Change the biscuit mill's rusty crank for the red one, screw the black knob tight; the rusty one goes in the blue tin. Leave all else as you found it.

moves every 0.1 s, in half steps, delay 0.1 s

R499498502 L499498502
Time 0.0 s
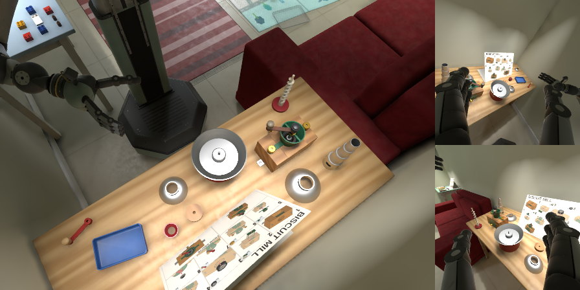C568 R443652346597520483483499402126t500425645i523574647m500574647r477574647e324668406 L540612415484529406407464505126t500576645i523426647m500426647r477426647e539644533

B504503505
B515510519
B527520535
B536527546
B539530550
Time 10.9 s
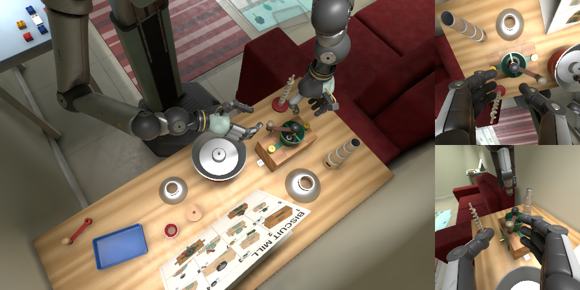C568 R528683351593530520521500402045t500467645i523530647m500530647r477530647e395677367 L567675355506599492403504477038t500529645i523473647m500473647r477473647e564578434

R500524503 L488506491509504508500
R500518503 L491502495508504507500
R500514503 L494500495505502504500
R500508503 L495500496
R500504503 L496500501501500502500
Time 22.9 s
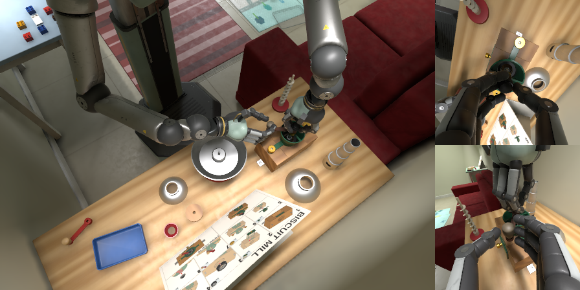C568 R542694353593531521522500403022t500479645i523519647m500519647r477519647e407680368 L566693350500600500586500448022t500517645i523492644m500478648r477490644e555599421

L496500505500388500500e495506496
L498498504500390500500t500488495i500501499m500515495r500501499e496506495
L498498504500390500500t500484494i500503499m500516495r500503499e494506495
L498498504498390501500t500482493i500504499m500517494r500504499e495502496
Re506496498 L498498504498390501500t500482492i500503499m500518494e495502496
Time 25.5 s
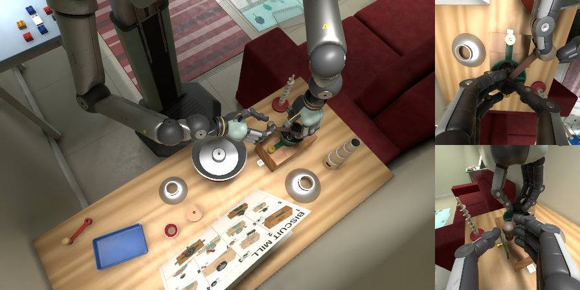C568 R541694353593531521522500403022t500479645i523519647m500519647r477519647e407680368 L566693350500600500454500589029t500523645i523488645m500476647r477486645e555599421

L498498504500612500500t500505499i500489501m500498499r500491501
L500498503500610500500t500501500i500493501m500501500e490474493
L500496503500612500500m500502500
L498496504500612500500m500502500e494492495
L498500504498612501500
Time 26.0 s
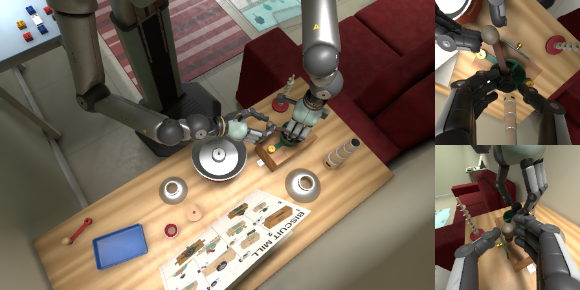C568 R541694353593531521522500403022t500479645i523519647m500519647r477519647e407680368 L565693350500600500555500584035t500527645i523476646m500474647r477476646e553592420

L501500504498610501500e499502498
L501498504499610498500e498506497
L501498504499610498500e498508497
L500498503500610500500e492506493
L498498504500610500500e494506495
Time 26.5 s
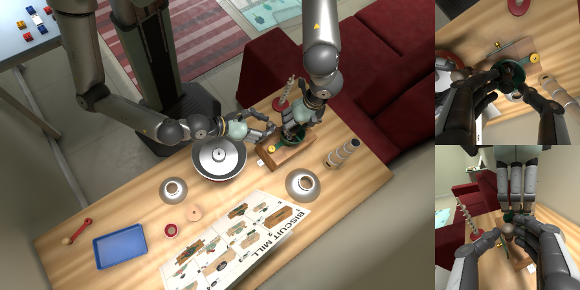C568 R542694353593531521522500403022t500479645i523519647m500519647r477519647e407680368 L566693350500600500600500495034t500527645i523476647m500474647r477476646e554592420

L497498502499612498500e494506495
L500498503499610498500e498504497
L501498504500612500500e492506493
L501498504500612500500e496510495
L498498504500610500500e498506497
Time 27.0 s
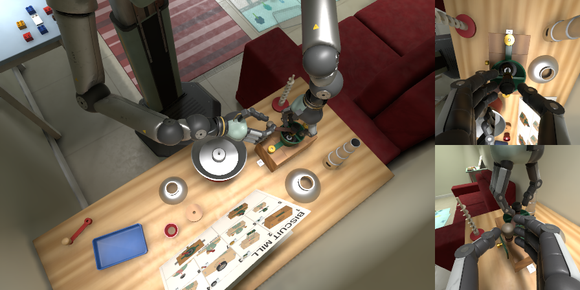C568 R541694353593531521522500403022t500479645i523519647m500519647r477519647e407680368 L566693350500600501544501410034t500527645i523475647m500475647r477476646e553592420

L498500504500610500500e498502497
L498500504500610500500e494500495
L500498503499610498500e499500498
L500496503498610501500e499504498
L500496503498612501500e499504498
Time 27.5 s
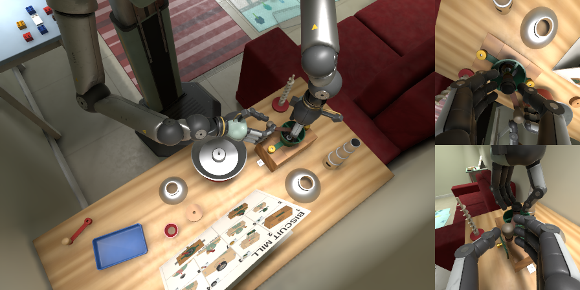C568 R541694353593531521522500403022t500479645i523519647m500519647r477519647e407680368 L565693350500600500445500417034t500527645i523475647m500475647r477476646e553592420

L500498503499612498500
L500498503499602498500
L498498504500562500500
L498498504500522500500
L500500503500504500500
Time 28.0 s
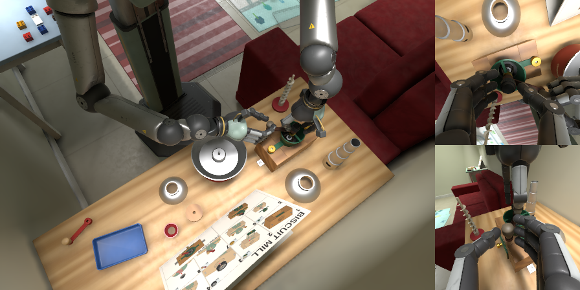C568 R541694353593531521522500403022t500479645i523519647m500519647r477519647e407680368 L565693350500600500401500483034t500527645i523475647m500475647r477476646e552589420

L501498504
hold
Lt500499500i500502500m500502500r500501500
L498500504500498500500t500495500i500505500m500505500r500504500
hold
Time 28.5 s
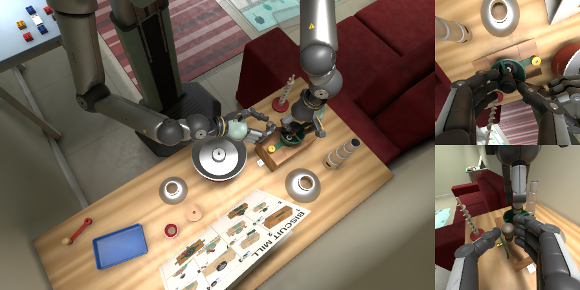C568 R542694353593531521522500403022t500479645i523519647m500519647r477519647e407680368 L565693350500600500401500483033t500526645i523476647m500475647r477476646e552588420

L501498504500498500500t500495500i500505500m500505500r500504500
L501498504500496500500t500495500i500505500m500505500r500504500
L500498503498496501500t500501500i500505500m500505500r500504500
L500498503498494501500t500501500i500503500m500500499r500504501
L501498504500490500500t500493498i500502499m500504499r500502500
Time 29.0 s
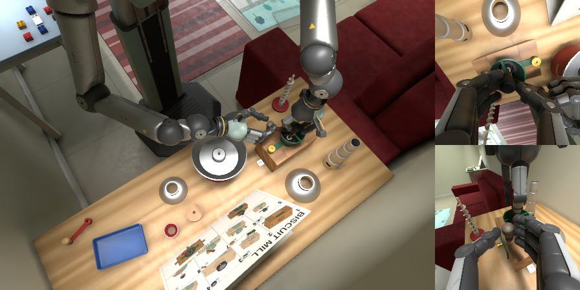C568 R541694353593531521522500403022t500479645i523519647m500519647r477519647e407680368 L565693350500600500402500480025t500523645i523484647m500480647r477482646e552589420

L500498503500480500500t500478492i500508497m500510497r500507497
L500498503500446500500t500467484i500514494m500517494r500513494
L501498504500408500500t500468482i500515494m500521492r500514494
L504498505500390500500t500471484m500525490r500511496
L505498506500388500500t500476488i500504499r500504499
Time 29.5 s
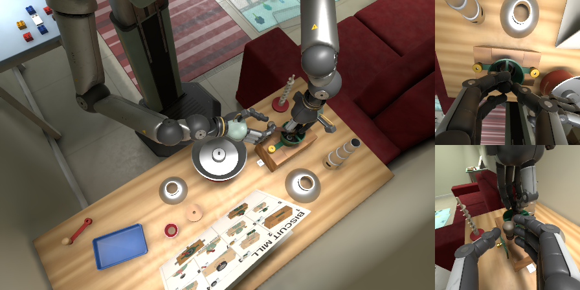C568 R541694352593531521522500403022t500479645i523519647m500519647r477519647e407680368 L565693350500600500424500435020t500514643i523498641m500476647r477496641e553592420

L505498509500388500500t500480491i500499501m500525492r500499501
L503496510501388502500t500484493i500497502m500521494r500496502
L503498510501388502500t500486494i500495502m500519494r500495502
L502498509500388500500t500488495i500495502m500517495r500495502e499516498
L500498510500388500500t500490496i500495502m500516496r500495502e499510498
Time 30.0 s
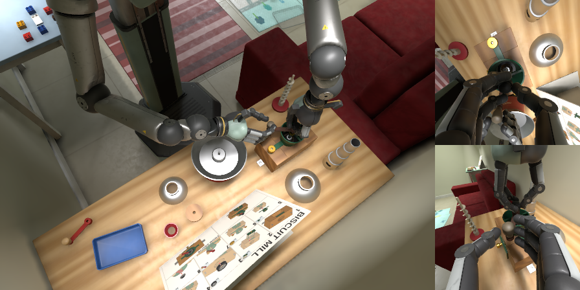C568 R542694353593531521522500403022t500479645i523519647m500519647r477519647e407680368 L566693350500600500518500402021t500516644i523497642m500477647r477494642e554599421

Re505498496 L497498510501388502500t500491497i500496502m500517495r500496502e495504496
L499500508501388502500e491500495
L498498507500388500500t500489496e496500498
Re505498496 L496498505500390500500t500489496m500514495r500499500e498504497
L496500505501388502500t500490496i500499500m500514496r500499500e492508493
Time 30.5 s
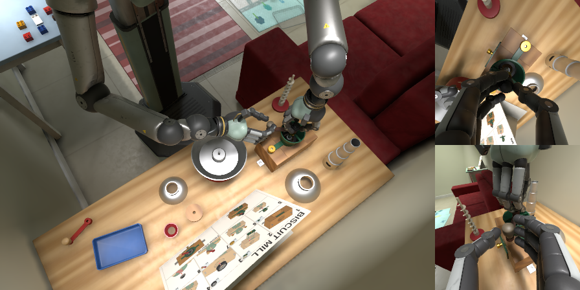C568 R542694353593531521522500403022t500479645i523519647m500519647r477519647e407679368 L566693350500600500595500468022t500518645i523492644m500479647r477490644e555599421

L496498505501390502500r500498500e491506495
L496498505500390500500t500491496i500499500m500513496e496502498
L498500504500390500500t500489496m500514496r500499500e496504495
L498498504500390500500t500488495i500501500m500515495r500501500e492506496
L497498502500388500500t500485494i500502499m500516494r500503499e495506494
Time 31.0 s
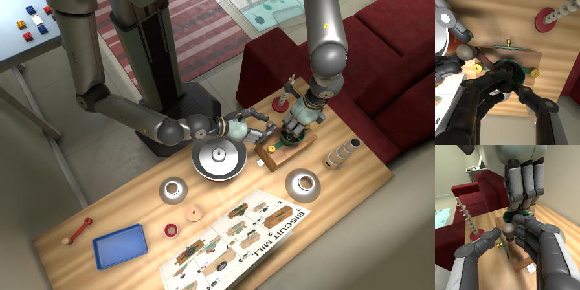C568 R542694353593531521522500403022t500479645i523519647m500519647r477519647e407680368 L566693351500600500576500566022t500518645i523491644m500479647r477488644e555599421

L497498502500388500500t500484493i500503499m500517494e492504496
L498498501500390500500r500503499e495504494
L498498501500390500500t500484494e495502494
L498498501498390501500t500485494e500502497
L500498503498390501500e496500495
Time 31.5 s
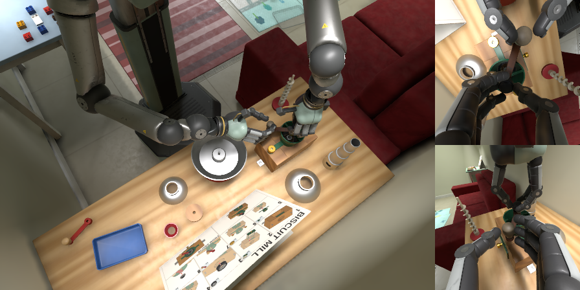C568 R541694353593531521522500403022t500479645i523519647m500519647r477519647e407681368 L565693351500600500480500598021t500518644i523494643m500479647r477492643e555599421

Re504496499 L500498503500390500500
L501498502500396500500t500486495i500499501r500499501e496518495
L501498502500436500500
L501498502500476500500
Lt500488496m500516495
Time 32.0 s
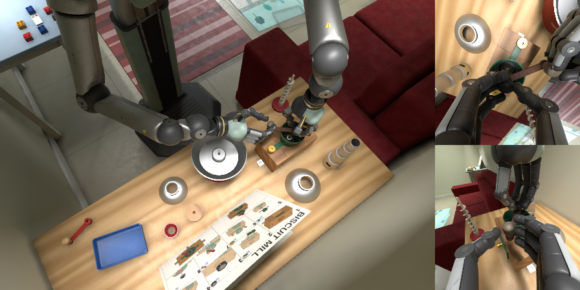C568 R541694353593531521522500403022t500479645i523519647m500519647r477519647e407680368 L565693350500600500416500554021t500518645i523493644m500479647r477491644e555601421

Lt500489496i500499500m500514496r500499500
Lt500492497m500510497
L502498503500504500500t500497499m500504499
L502498503500506500500t500500499m500499500
L501498504499510498500t500501500
L501498504499522498500i500499500m500499500r500499500
